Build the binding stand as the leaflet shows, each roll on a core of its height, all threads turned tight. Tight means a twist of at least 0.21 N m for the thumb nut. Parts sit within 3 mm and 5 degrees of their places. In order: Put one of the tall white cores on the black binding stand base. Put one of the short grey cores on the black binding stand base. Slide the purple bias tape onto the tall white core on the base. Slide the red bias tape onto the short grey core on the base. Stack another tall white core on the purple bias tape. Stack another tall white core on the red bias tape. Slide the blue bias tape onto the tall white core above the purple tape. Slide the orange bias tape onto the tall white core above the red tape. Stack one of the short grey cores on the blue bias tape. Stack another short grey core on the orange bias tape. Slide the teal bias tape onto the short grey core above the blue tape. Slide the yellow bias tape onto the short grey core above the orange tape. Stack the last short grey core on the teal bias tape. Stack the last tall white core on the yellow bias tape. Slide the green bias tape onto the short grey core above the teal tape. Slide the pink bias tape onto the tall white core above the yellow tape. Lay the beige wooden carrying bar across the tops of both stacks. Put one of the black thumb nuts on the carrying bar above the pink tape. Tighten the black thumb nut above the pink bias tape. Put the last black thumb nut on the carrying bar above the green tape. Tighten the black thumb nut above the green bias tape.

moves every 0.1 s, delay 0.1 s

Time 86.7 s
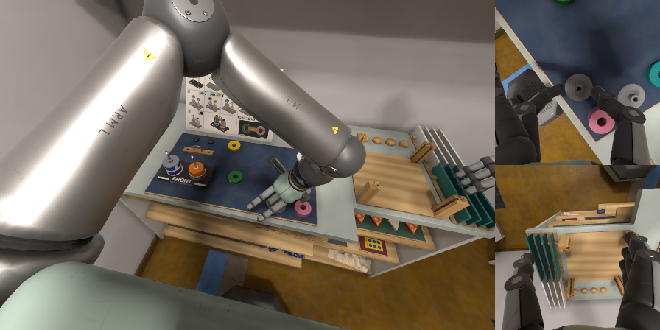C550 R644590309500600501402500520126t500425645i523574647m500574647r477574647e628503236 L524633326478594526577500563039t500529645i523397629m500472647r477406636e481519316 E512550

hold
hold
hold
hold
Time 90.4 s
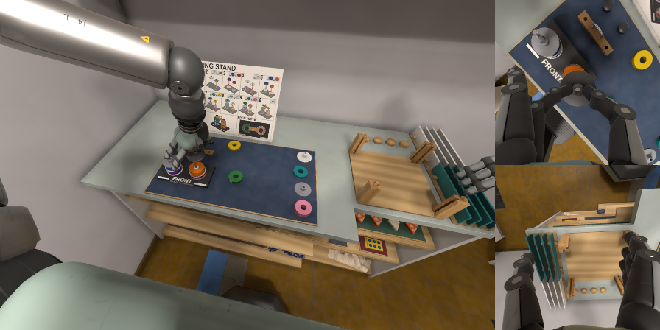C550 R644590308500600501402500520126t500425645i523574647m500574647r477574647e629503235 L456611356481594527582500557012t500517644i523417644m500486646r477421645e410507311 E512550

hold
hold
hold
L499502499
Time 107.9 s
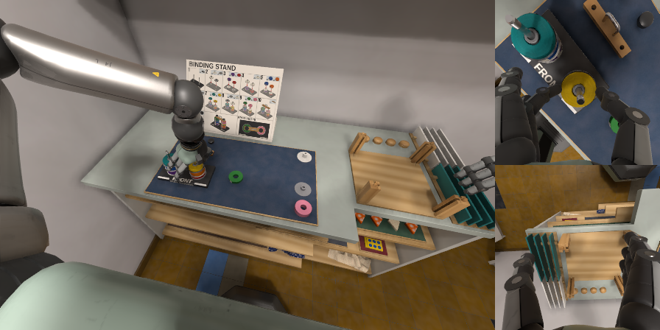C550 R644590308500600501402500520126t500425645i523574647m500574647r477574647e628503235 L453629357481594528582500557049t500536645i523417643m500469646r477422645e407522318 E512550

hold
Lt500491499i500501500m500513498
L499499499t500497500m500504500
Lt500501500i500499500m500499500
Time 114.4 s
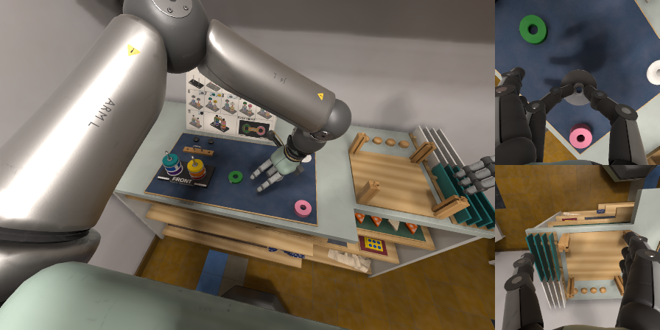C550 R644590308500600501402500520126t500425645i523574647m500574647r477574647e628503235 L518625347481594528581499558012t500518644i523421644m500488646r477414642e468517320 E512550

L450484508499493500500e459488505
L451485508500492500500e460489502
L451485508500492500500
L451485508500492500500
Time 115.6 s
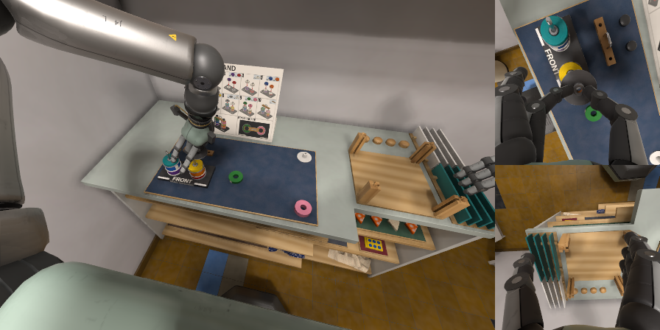C550 R644590308500600501402500520126t500425645i523574647m500574647r477574647e628503235 L456611357473594520558500581012t500518644i523423645m500488646r477414642e417508315 E512550

L452500508500493501500
L456499507500494501500
L468499505500495500500
L480499503e491501495
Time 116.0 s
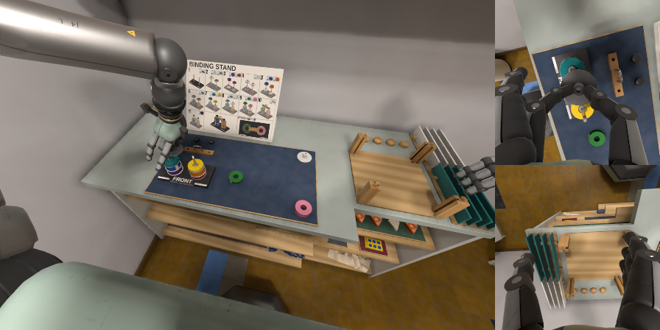C550 R644590308500600501402500520126t500425645i523574647m500574647r477574647e629503235 L435612361470594517549500587012t500518644i523423645m500488646r477413642e403512310 E512550

L489499501
L497499500501499501500
hold
L500499499500500500500
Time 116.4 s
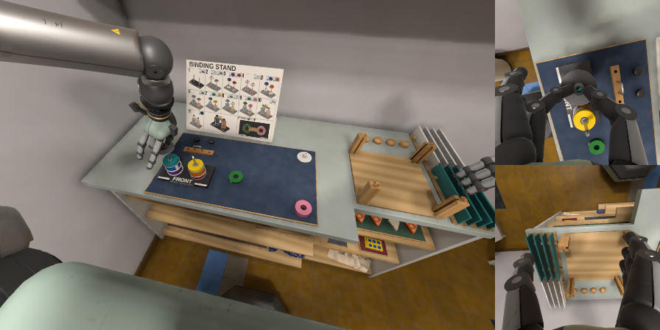C550 R644590308500600501402500520126t500425645i523574647m500574647r477574647e629503235 L430611362470594516547500589012t500518644i523423645m500488646r477413642e400512309 E512550

hold
hold
L500503497
L500506496
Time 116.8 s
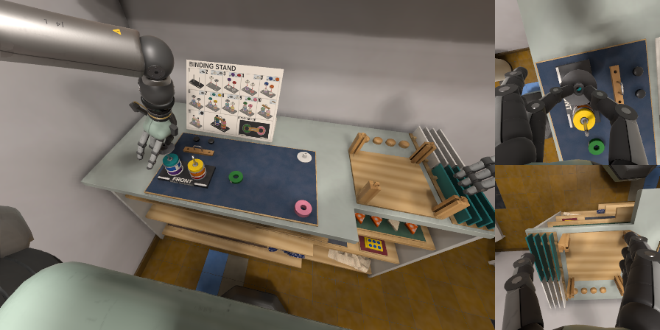C550 R644590308500600501402500520126t500425645i523574647m500574647r477574647e629503235 L430611362470594516547500588012t500518644i523423645m500488646r477413642e400512309 E512550

L499507497
L499510498
L499516499
L500521499
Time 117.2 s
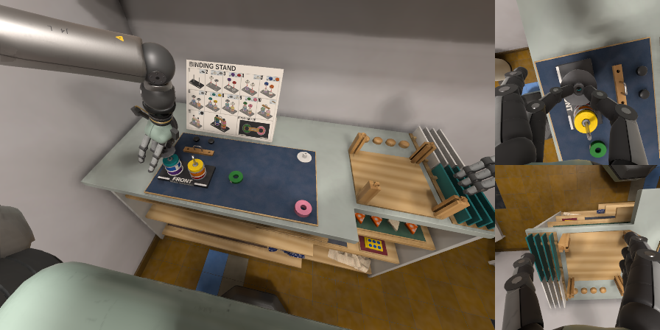C550 R644590308500600501402500520126t500425645i523574647m500574647r477574647e629503235 L430615361470594516547500588012t500518644i523423645m500488646r477413642e400513310 E512550

L500520499
L499513499
L499506499
hold
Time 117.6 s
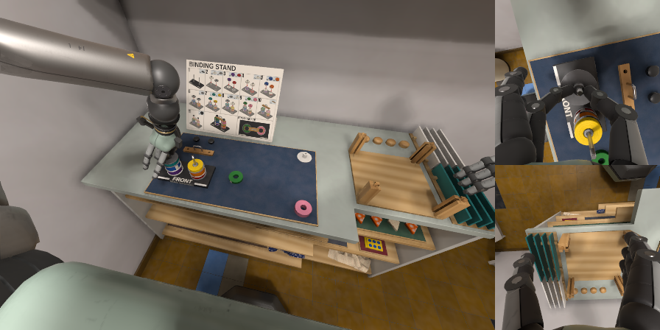C550 R644590308500600501402500520126t500425645i523574647m500574647r477574647e629503235 L430623361470594516547500588012t500518644i523423645m500488646r477413641e401517312 E512550

L500500499
hold
Lt500492497m500511496r500499499
Lt500497499m500504499r500499500
L499499499t500501500m500499500
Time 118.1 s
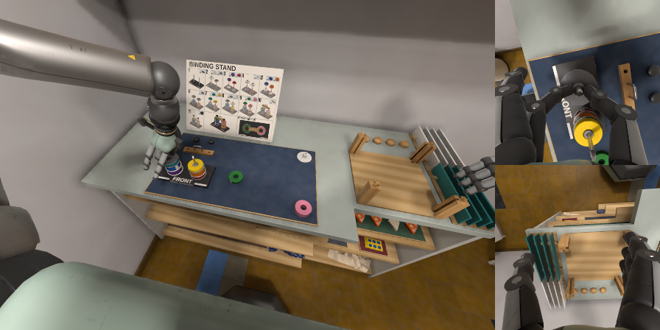C550 R644590308500600501402500520126t500425645i523574647m500574647r477574647e629503235 L430623361470594516547500588012t500518644i523423645m500488646r477414642e401518313 E512550

Lr500499499
Lt500501500
Lt500501500m500500499
L500498499t500503500m500497500
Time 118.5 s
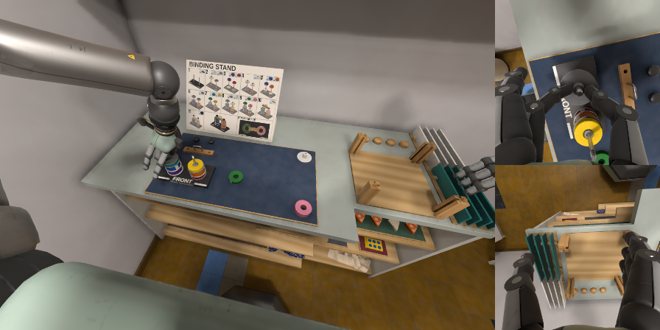C550 R644590308500600501402500520126t500425645i523574647m500574647r477574647e629503235 L430623361470594516547500588016t500520644i523423645m500486646r477414641e400518313 E512550

L502489500t500508500i500492496m500491500r500494497
L507481500t500511500i500486492m500487500r500489493
L522479502500504500500i500481488r500488491e517486502
L537483504500509500500t500505500i500485490r500490492e528486508
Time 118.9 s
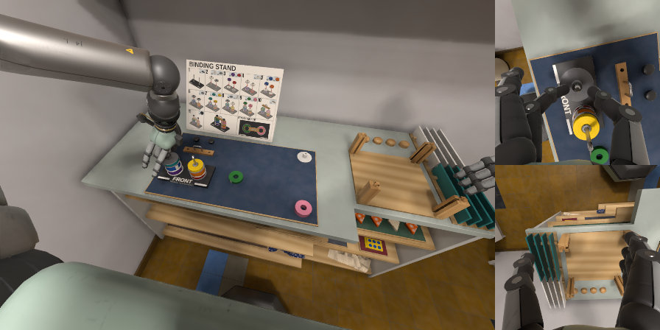C550 R644590308500600501402500520126t500425645i523574647m500574647r477574647e629503235 L432619361470594516547500588030t500526645i523416642m500478646r477409638e401516312 E512550

L547489506500513500500t500501500i500490492e534491512
L550495507500515500500i500494495r500496497e536495513
L552499507500516500500i500496497
L551499506500516500500i500497498r500499499
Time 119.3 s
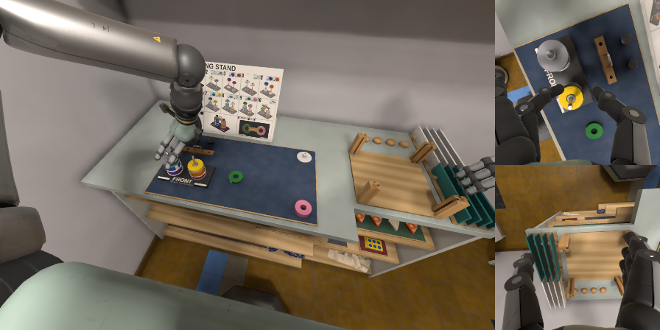C550 R644590308500600501402500520126t500425645i523574647m500574647r477574647e628503235 L451614365473594521562500579040t500530645i523401631m500472646r477399630e414511316 E512550

L551499506500517500500
L551500507501517499500
L551503506501516499500r500499499e538503507
L550506506500516500500e539504506
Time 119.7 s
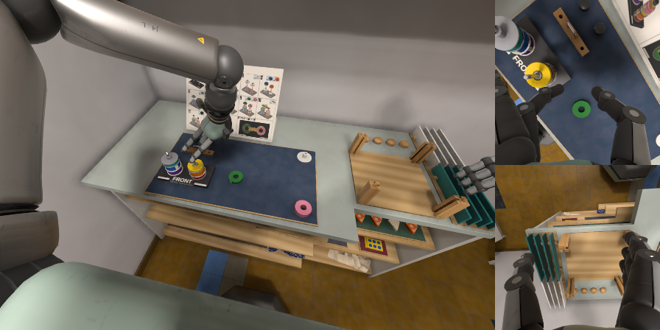C550 R644590308500600501402500520126t500425645i523574647m500574647r477574647e628503235 L474614368479594527580500560040t500530645i523397629m500472646r477398630e430511320 E512550

L551508507500516500500e538508506
L550510507500516499500e537511505
L549511507500516499500
L549511506501516499500
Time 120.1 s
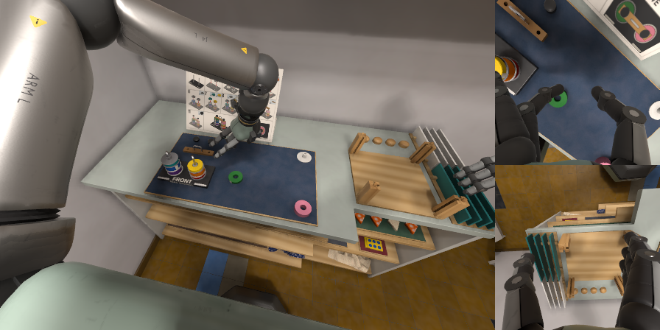C550 R644590308500600501402500520126t500425645i523574647m500574647r477574647e628503235 L500619372487594531593501536040t500530645i523397629m500472646r477397629e452515323 E512550

L549511506501516499500
L550511507500517499500
L550512507500517500500
L549511507501516500500
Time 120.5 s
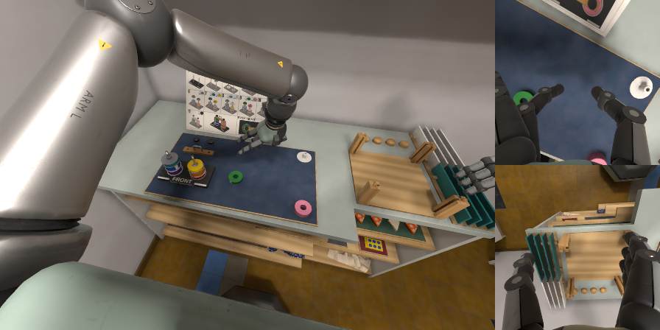C550 R644590308500600501402500520126t500425645i523574647m500574647r477574647e628503235 L520624375495594533599500515040t500530645i523397629m500472646r477397629e464520323 E512550

L550511507501516499500e533527496
L550511507501516499500e532537497
L546511507501515499500e532540495
L542510506501514499500e534537490
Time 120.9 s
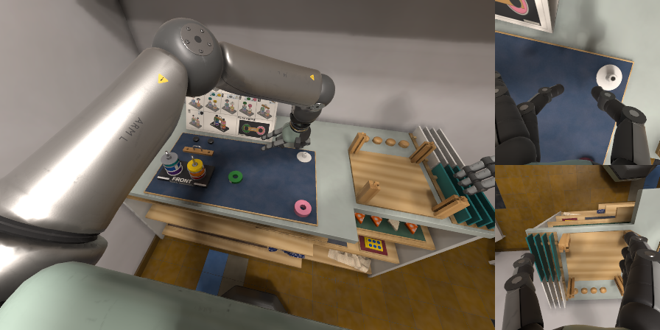C550 R644590308500600501402500520126t500425645i523574647m500574647r477574647e628503235 L543629378503594534600500490040t500530645i523397629m500472646r477397629e479532321 E512550

L532507504500511499500e529529488
L520504502500507500500
L508501501501504500500
L501499499501501499500
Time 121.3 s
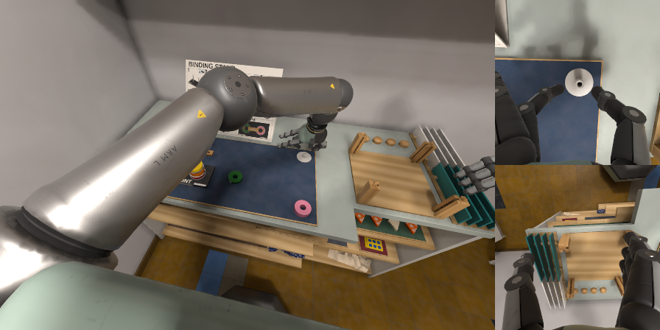C550 R644590308500600501402500520126t500425645i523574647m500574647r477574647e628503235 L558633381509594532596500473040t500530645i523398629m500472646r477397629e492544316 E512550

hold
hold
L499504499t500499500m500501500
L499510499t500496500m500504500
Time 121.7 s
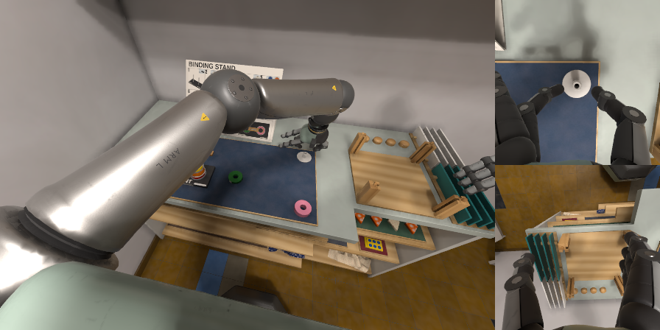C550 R644590308500600501402500520126t500425645i523574647m500574647r477574647e628503235 L559633381509594533596500473040t500530645i523398629m500472646r477397629e492544317 E512550

L498514499e504517499
L497515499t500496500m500504500e503518499
L497513499t500496500m500504500
L498509499t500496500m500504500
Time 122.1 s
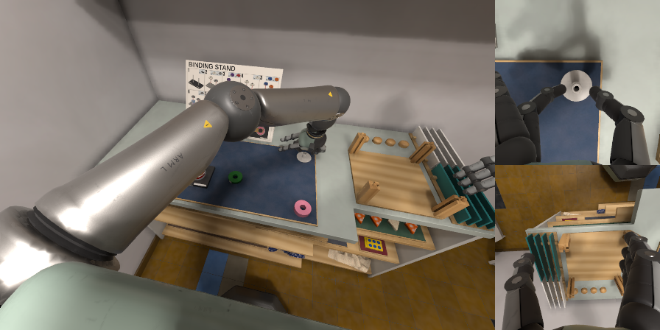C550 R644590308500600501402500520126t500425645i523574647m500574647r477574647e628503235 L558639381509594533596500473033t500527645i523398629m500476646r477397629e492549317 E512550

L499505499t500496500m500504500
Lt500496500m500504500
L499501498t500496500m500504500
Lt500496500m500504500
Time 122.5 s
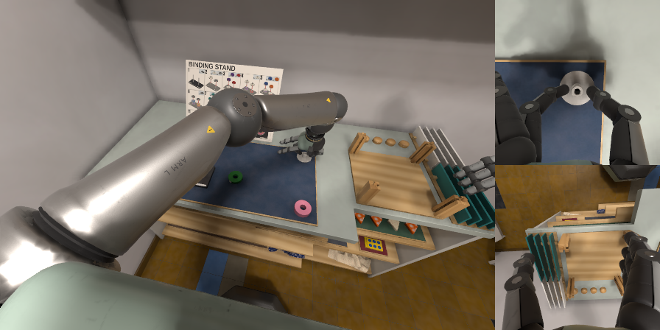C550 R644590308500600501402500520126t500425645i523574647m500574647r477574647e628503235 L558642381509594533596500473024t500522645i523398629m500481646r477397629e493551316 E512550

Lt500496500m500504500
Lt500496500m500504500
Lt500496500m500504500
Lt500499500m500503499
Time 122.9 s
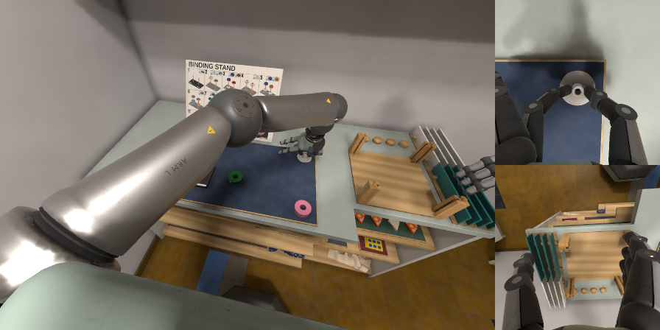C550 R644590308500600501402500520126t500425645i523574647m500574647r477574647e628503235 L559642381509594533596500473016t500518645i523398629m500485647r477397629e493552316 E512550

Lt500495498i500502502m500509496r500504503
L497497499t500491496i500506505m500514493r500506505
L495488498i500508506m500515494r500506505
L490478497t500490496i500507505r500506505
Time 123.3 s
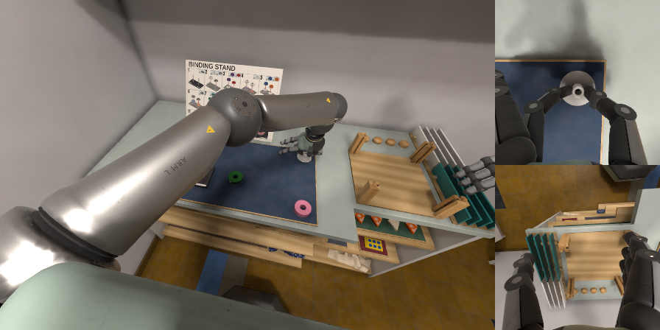C550 R644590308500600501402500520126t500425645i523574647m500574647r477574647e628503235 L558640381509594533596500473013t500517644i523403634m500486645r477402633e491550317 E512550

L476472494500496500500i500506505r500506505
L461471490500492500500i500507504r500507505
L453474489500489500500i500507504r500507504
L449479488499488500500i500507504r500507504e457477513
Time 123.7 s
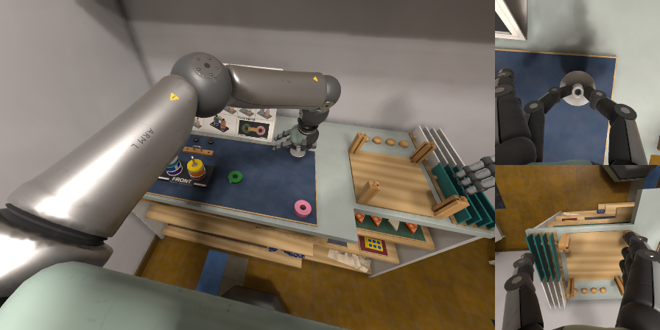C550 R644590308500600501402500520126t500425645i523574647m500574647r477574647e628503235 L546630378507594534598500481013t500517644i523411639m500486646r477409638e480540323 E512550

L448481487499487500500i500507504r500507504e458478509
L449482487499487500500i500507504r500507504
L448483488500487501500
L448483488500487501500i500504502r500504502e465476498
